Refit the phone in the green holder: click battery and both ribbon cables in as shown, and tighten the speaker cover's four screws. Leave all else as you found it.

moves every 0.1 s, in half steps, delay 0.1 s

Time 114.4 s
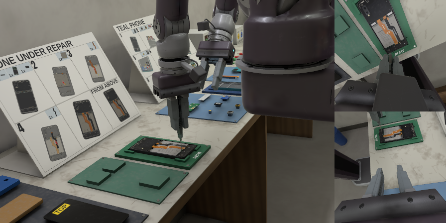C520 R520579511468574442412500548032e551471524 L499587463500600500588500547012e511465438

L499500493503392499500
L498500495503390499500
L498498495500392500500
L499498493500392500500
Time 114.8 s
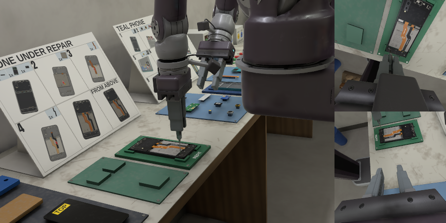C520 R520579511468575442412500548032e551471524 L498587462500600500514500599012e510464438

L500498496500394500500
L500498496500392500500
L500500496500392500500
L499500497502392501500
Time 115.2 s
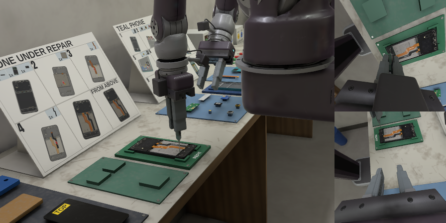C520 R520579511468574442412500548032e551471524 L498587461500600499445500583012e510464438

L501498498502392501500
L501498498500392500500
L499498497500400500500
L499498497500436500500
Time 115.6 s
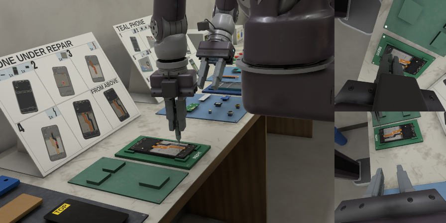C520 R520579511468575442412500548032e551471524 L498587461500600499401500516012e510465438

hold
hold
L502498496502500501500
hold
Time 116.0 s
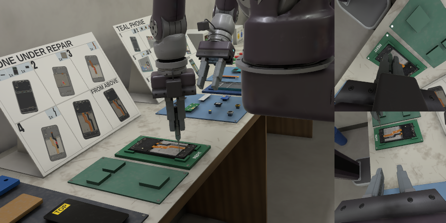C520 R520579511468575442412500548032e551471524 L497587461500600500400500497012e510465437

L501498498500500500500
hold
hold
L502502496
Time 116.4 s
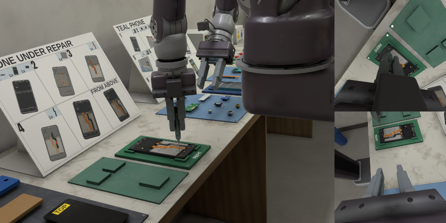C520 R520579511468575442412500548032e551471524 L497586461500600500400500497012e510464437

L500504496
L500504496
L502502496
L502502496
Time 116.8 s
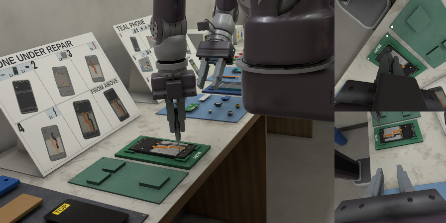C520 R520579511468575442412500548032e551471524 L498587461500600500400500497012e510465438

hold
hold
hold
hold
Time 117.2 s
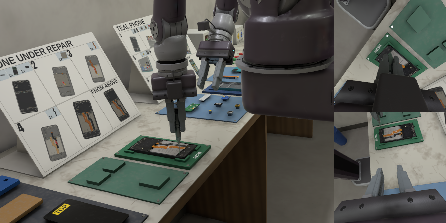C520 R520579511468574442412500548032e551471524 L498587461500600500400500497012e510465438

L501502498500550500500
L501502498500600500500
L502502496500616500500
L502502496500618500500
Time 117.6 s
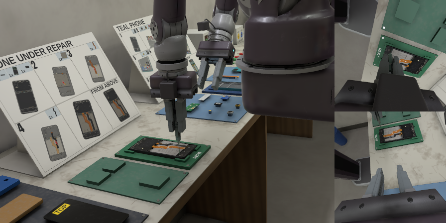C520 R520579511468575442412500548032e551471524 L497587461500600500416500554012e510465438

L502502496500618500500
L502504496500618500500
L502504496498618499500
L502502496498618499500
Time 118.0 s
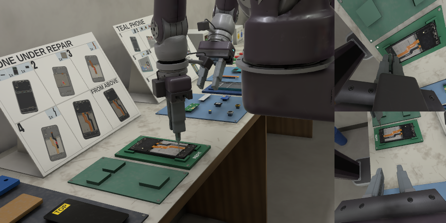C520 R520579511468575442412500548032e551471524 L497587461500600500489500599012e510465438

L502502494500618500500
L502504494500618500500
L502502494498618499500
L502502494498618499500
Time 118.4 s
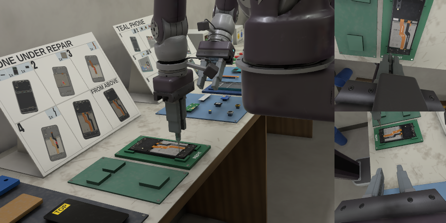C520 R520579511468575442412500548032e551471524 L498587461500600500571500570012e510465438

L502502496500618500500
L500504496500618500500
L500504496499618502500
L502504496499618502500
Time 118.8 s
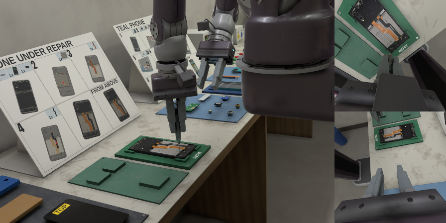C520 R520579511468575442412500548032e551471524 L497587461500600500600500499012e510465438

L502502496500618500500
L502502496500618500500
L499502497500616500500
L499502497500618500500
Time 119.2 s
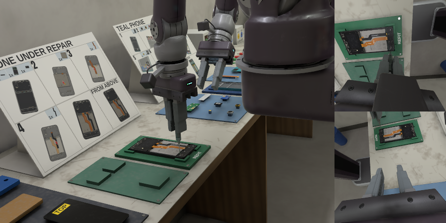C520 R520579511468574442412500548032e551471524 L497587461500600501562500422012e510465438

L502504496499620502500
L502504496499618502500
L502504496500616500500
L502504496500610500500
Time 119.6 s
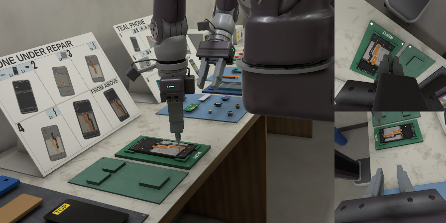C520 R520579511468574442412500548032e551471524 L497587461500600500477500403012e510465438

L502502496500570500500
hold
hold
hold
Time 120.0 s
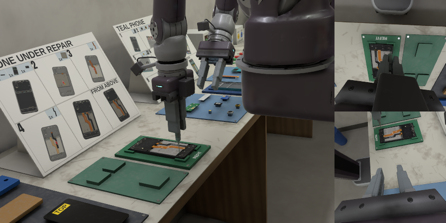C520 R520579511468575442412500548032e551471524 L497587461500600500440500420012e510465438

hold
hold
hold
hold
hold
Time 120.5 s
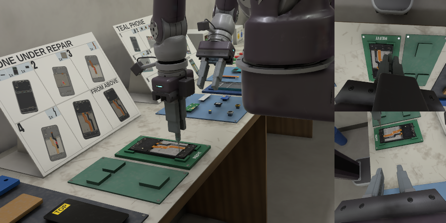C520 R520579511468575442412500548032e551471524 L497587461500600500440500420012e510465438

L502498496
L501494498498494499500
L501494498500454500500
L501496498500412500500
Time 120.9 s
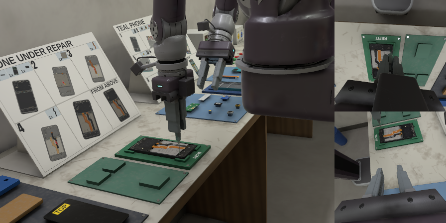C520 R520579511468575442412500548032e551471524 L497587461500600500441500419012e510465438

L502498496500396500500
L500498496500394500500
L500498496500392500500
L501500498500392500500
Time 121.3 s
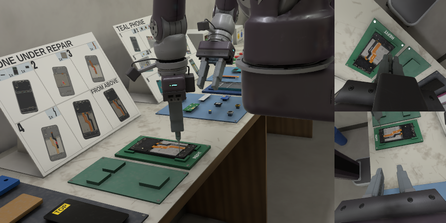C520 R520579511468574442412500548032e551471524 L497587461500600500511500401012e510464437

L501500498502392501500
L502498496502394501500
L502498496501394498500
L502498496501392498500
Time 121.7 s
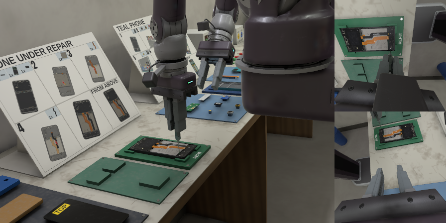C520 R520579511468574442412500548032e551471524 L497587461500600500586500450012e510464437

L501498498500392500500
L503500499500392500500
L503500499500394500500
L501498498500392500500
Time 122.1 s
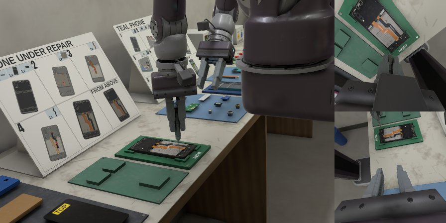C520 R520579511468575442412500548032e551471524 L498587461500600500598500520012e510464437

L501498498501392498500
L502498496503392499500
L502498496502392501500
L501498498500392500500
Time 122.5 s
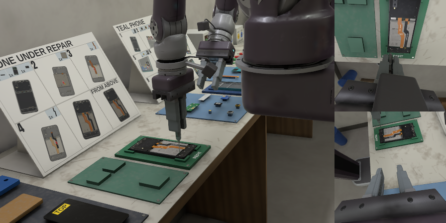C520 R520579511468575442412500548032e551471524 L498587461500600500552500586012e510464437

L501500498500392500500
L501500498500392500500
L501498498500392500500
L499498497502394501500
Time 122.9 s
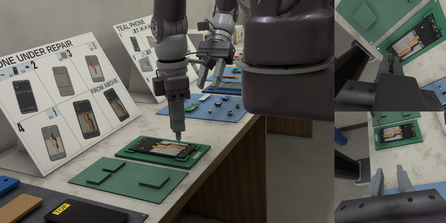C520 R520579511468574442412500548032e551471524 L498587461500600499461501592012e510465438

L499498497502394501500
L501498498500392500500
L501498498500390500500
L501498498502400501500
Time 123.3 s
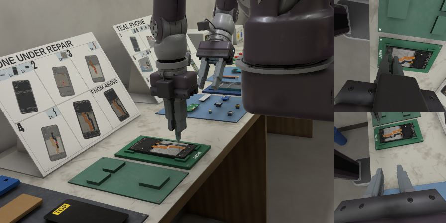C520 R520579511468575442412500548032e551471524 L498587461500600499410500543012e510465437

L499500497502440501500
L499502497500480500500
L501504498
L501504498
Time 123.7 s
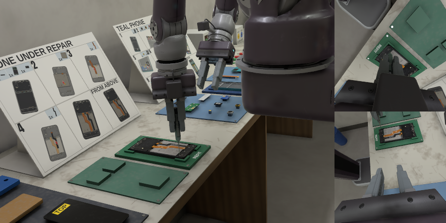C520 R520579511468575442412500548032e551471524 L497587461500600500400500496012e510465437

hold
hold
hold
L502504496500508500500
L502504496500550500500
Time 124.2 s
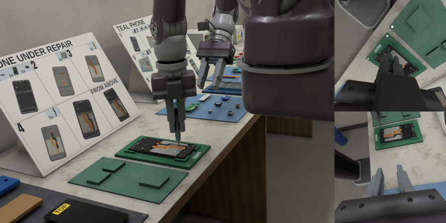C520 R520579511468575442412500548032e551471524 L497587461500600499400500496012e510465438

L502504496500594500500
L503504497500614500500
L503504497500618500500
L502504496501618498500
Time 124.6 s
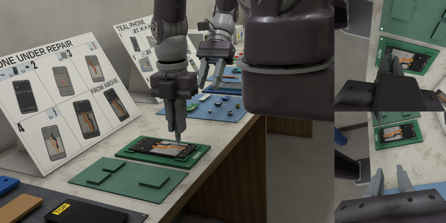C520 R520579511468575442412500548032e551471524 L497587461499600500415500553012e510465438

L502504496499618497500
L502504496498618499500
L504504495500618500500
L504504495500618500500
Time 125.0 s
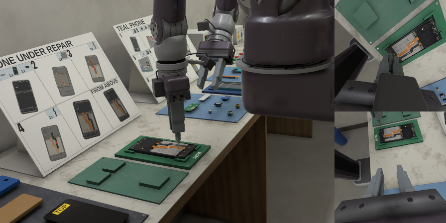C520 R520579511468574442412500548032e551471524 L497587461500600500500500600012e510465438

L502504494498620499500
L502504494498618499500
L502504494498618499500
L502504494497620501500
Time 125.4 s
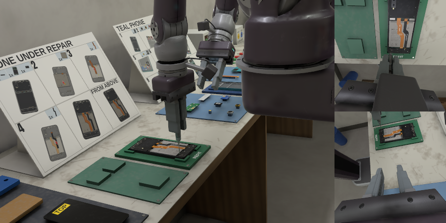C520 R520579511468575442412500548032e551471524 L498587461500600500570500571012e510465438

L501504494500618500500
L501504494500620500500
L501504494497618501500
L501504494497618501500
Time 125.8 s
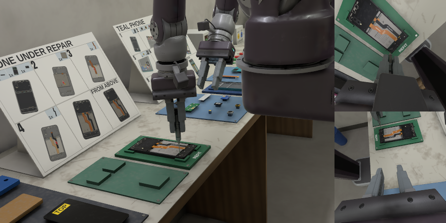C520 R520579511468574442412500548032e551471524 L498587461500600501599500489012e509465438

L500504496499620502500
L501504494499620502500
L500504496499618502500
L502504496500620500500
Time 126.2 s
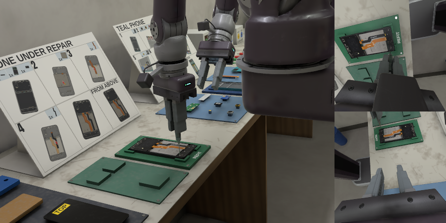C520 R520579511468575442412500548032e551471524 L497587461500600500544500410012e509465438

L502504496498620499500
L502504496500618500500
L502504496500610500500
L502504496500568500500
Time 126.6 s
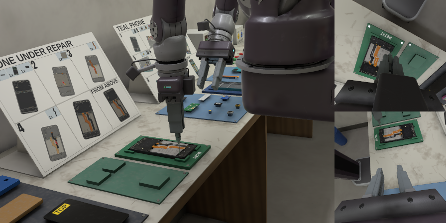C520 R520579511468574442412500548032e551471524 L497587461500600500458500409012e509465438

L502504496500526500500
hold
hold
L502498496
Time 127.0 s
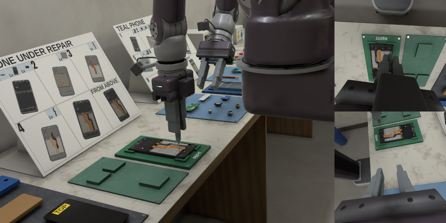C520 R520579511468575442412500548032e551471524 L497587461500600500440500420012e509465438

L502494496500494500500
L501494498500454500500
L501496498500412500500
L501498498500396500500
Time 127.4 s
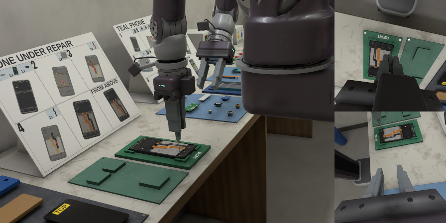C520 R520579511468575442412500548032e551471524 L497587461500600500461500408012e510464438

L502498496500392500500
L500498496500394500500
L499498497500394500500
L501498498500392500500
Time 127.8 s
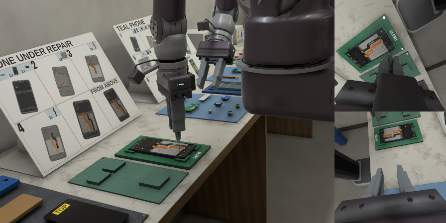C520 R520579511468574442412500548032e551471524 L497587461500600500542500409012e510464437

L502498496500392500500
L502500496502392501500
L501500498502392501500
L503498499501394498500
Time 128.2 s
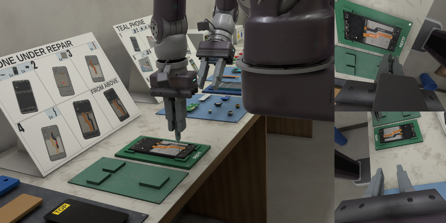C520 R520579511468574442412500548032e551471524 L497587461499600500595501470012e510464437

L503498497501392498500
L502500496500392500500
L501500498500392500500
L501498498501394498500
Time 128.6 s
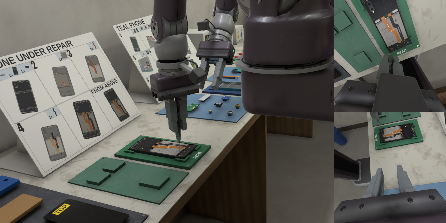C520 R520579511468575442412500548032e551471524 L498587461500600500587500550012e510464438

L501498498501392498500
L501498498500392500500
L501498498502392501500
L501498498502392501500
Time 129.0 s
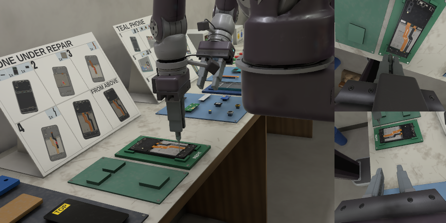C520 R520579511468575442412500548032e551471524 L498587461500600500522500598012e510465438

L501500498500392500500
L501500498500392500500
L499498497500392500500
L499498497500394500500
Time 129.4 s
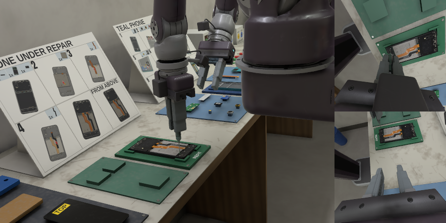C520 R520579511468575442412500548032e551471524 L498587461500600500442500582012e510465438

L501498498502394501500
L502498496502392501500
L502498496500400500500
L499500497500438500500
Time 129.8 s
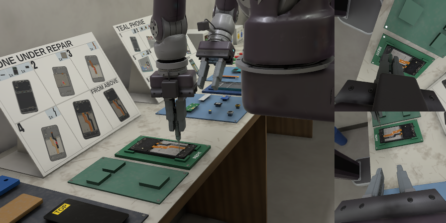C520 R520579511468575442412500548032e551471524 L498587461500600500400500505012e510465437

L499502497500478500500
L502504496
L502506496500508500500
L502504496500550500500
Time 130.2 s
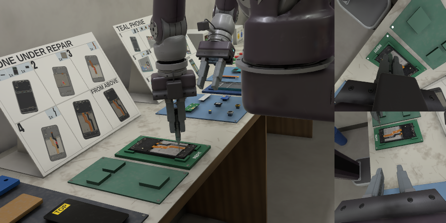C520 R520579511468575442412500548032e551471524 L497587461500600499400500496012e510465438

L502504496500596500500
L502504496500616500500
L502504496500618500500
L502504496500618500500
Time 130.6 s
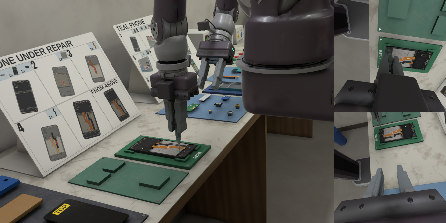C520 R520579511468574442412500548032e551471524 L498587461500600500421500561012e510465438

L502504494500620500500
L502504494498620499500
L502504494497620501500
L502504496499618502500
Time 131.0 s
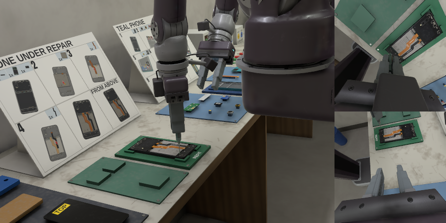C520 R520579511468575442412500548032e551471524 L498587461499600500510500599012e510465438

L502504496498618499500
L501504494498618499500
L501504494500618500500
L500504496500620500500
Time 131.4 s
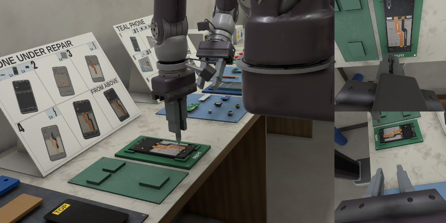C520 R520579511468574442412500548032e551471524 L498587461500600501577500563012e510465438

L502504496497618501500
L502504496499618502500
L500504496500620500500
L500504496498620499500
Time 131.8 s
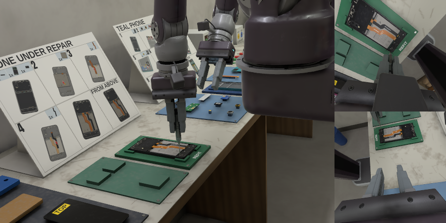C520 R520579511468574442412500548032e551471524 L498587461500600501598500479012e510465438

L500504496499618502500
L502504496499620502500
L502504496500618500500
L501504498498618499500
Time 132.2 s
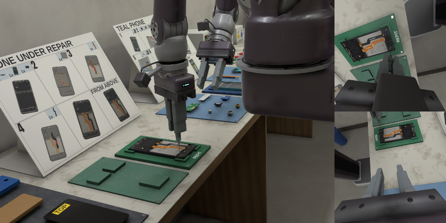C520 R520579511468575442412500548032e551471524 L498587461500600500544500410012e510465438

L500504496500620500500
L502504496500618500500
L502504496499610502500
L502504496500570500500
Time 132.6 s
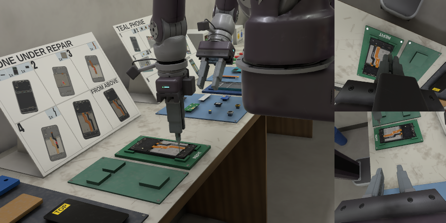C520 R520579511468575442412500548032e551471524 L497587461500600500450500414012e510465438

L502504496500524500500
hold
hold
L501500498
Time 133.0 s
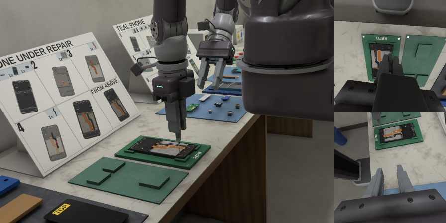C520 R520579511468574442412500548032e551471524 L497587461500600500441500419012e510465438

L501494498500494500500
L501494498500452500500
L501496498501406498500
L501496498501388498500
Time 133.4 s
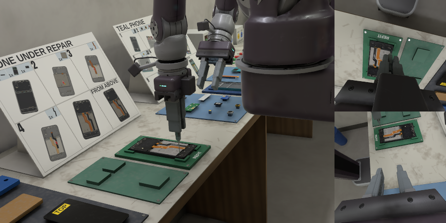C520 R520579511468575442412500548032e551471524 L497587461500600500464500407012e510464438

L499498497500384500500
L500498496500384500500
L502498496500384500500
L501498498500384500500
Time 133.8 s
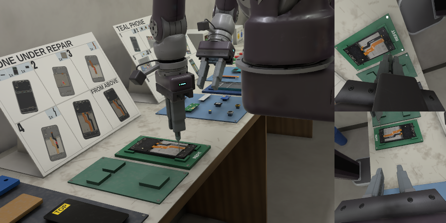C520 R520579511468574442412500548032e551471524 L497587461500600500550500413012e510464438

L501500498500384500500
L502500496500384500500
L502498496501386498500
L501498498503384499500
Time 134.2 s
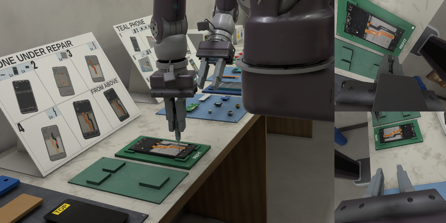C520 R520579511468574442412500548032e551471524 L498587461500600500600500495012e510464438

L501498498500384500500
L503498499500384500500
L503500499500382500500
L501500498500384500500
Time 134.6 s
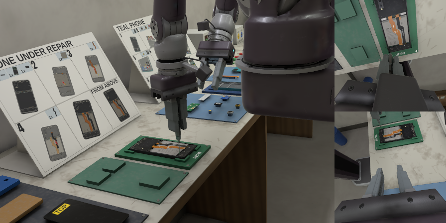C520 R520579511468575442412500548032e551471524 L498587461500600500574500567012e510464438

L501498498502382501500
L501498498502384501500
L501498498503384499500
L499498497501384498500
